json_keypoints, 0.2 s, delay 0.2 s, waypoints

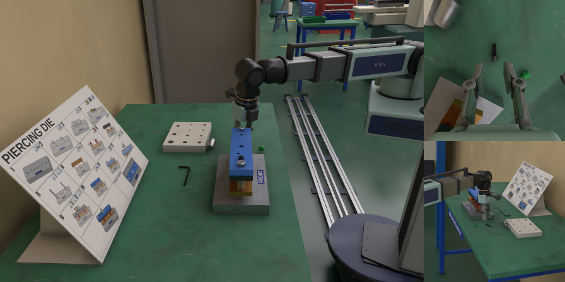R 510 437 55, 14 -10 -99, -56 -83 0, 29. Base. Camera 175 1352 556, 39 -80 -46, -91 -42 -4
{"arm": {"points": [492.9, 448.8, 173.3, 523.6, 457.3, 55.1, 496.3, 416.8, 55.1]}, "base": [0.0, 0.0, 0.000]}

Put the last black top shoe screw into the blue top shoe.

{"arm": {"points": [492.8, 448.0, 148.9, 522.1, 454.5, 30.7, 497.6, 418.2, 30.7]}, "base": [0.1, -0.2, 0.000]}
